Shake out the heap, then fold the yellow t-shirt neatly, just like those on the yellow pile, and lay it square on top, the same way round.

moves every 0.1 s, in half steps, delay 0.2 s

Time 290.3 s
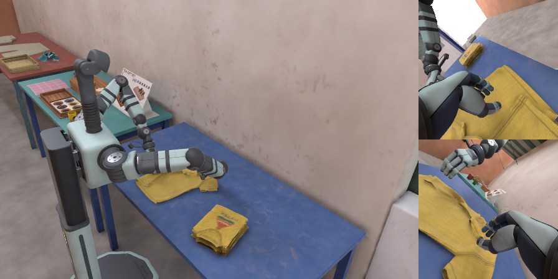C530 R492760609472592528457462582014t513526604i518553605m503553605r490553602e488685532 L430759618494599489432504573026t512480604i518442605m504442605r489441602e384664677

R452496463487506496500 L502488593502492504500
R442498469487508496500 L507490590502492504500
R431498470487510496500 L515492582503494501500e479504506
R424498469489510496500 L523494571503494501500e496506504
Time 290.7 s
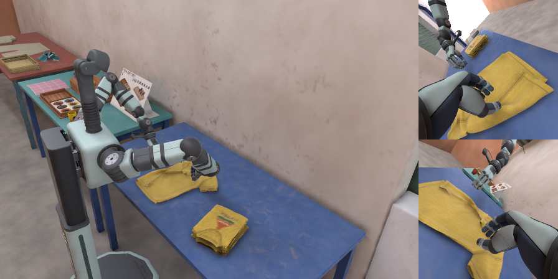C530 R484759599478596519460473587014t513526604i518553605m503553605r490553602e485670527 L430757639493599490428502569026t512480604i518442605m504442605r489441602e369662681

R418498470489508496500 L532496560503492501500e513506500
R417500473489508496500 L544498552503492501500e526506498
R419500476489510496500 L554498549501494502500e538512496
R419500481488510495500 L562498552500494500500
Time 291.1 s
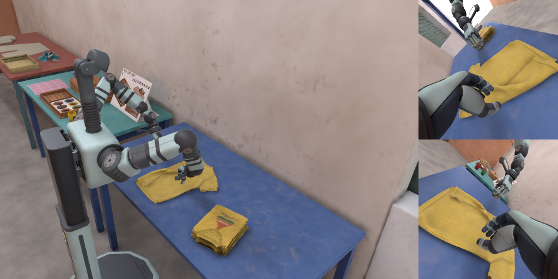C530 R467759593482598512465482592014t513526604i518553605m503553605r490553602e481660525 L436755654493599491424501566026t512480604i518442605m504442605r489441602e367663682

R422498488488510495500 L565500553502492499500
R428498494489508496500 L567500553502492499500
R433500500490508498500 L571500552500494500500
R440502510493508499500 L572498549500494500500
